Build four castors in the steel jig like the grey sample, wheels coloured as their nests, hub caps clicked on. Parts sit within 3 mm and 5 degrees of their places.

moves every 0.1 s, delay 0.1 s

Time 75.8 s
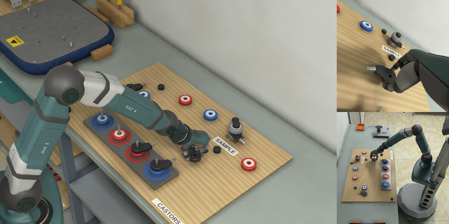C541 R517804547498600507593499538021t515521624i515570625m507544568e434696498

R455477518500492501500
R452480520500491500500m500500497
R450483521500490500500
R449484522500489501500
R448485523500489501500m500501499
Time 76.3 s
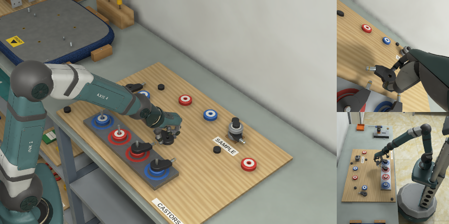C541 R493793556497600506586499552021t515521624i515570625m507544564e417688493

R448486523500488501500
R447488522500488501500
R447491522500487501500
R449495522500487500500
R455501520501489500500
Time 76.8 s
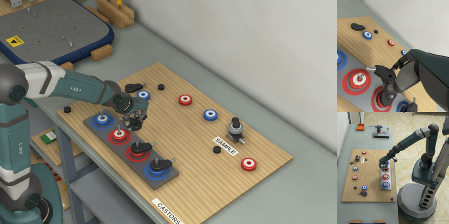C541 R468787566495600505573500569021t515521624i515570625m507545563e404686486

R466507515501492501500
R479509510500495501500
R490506506
hold
hold
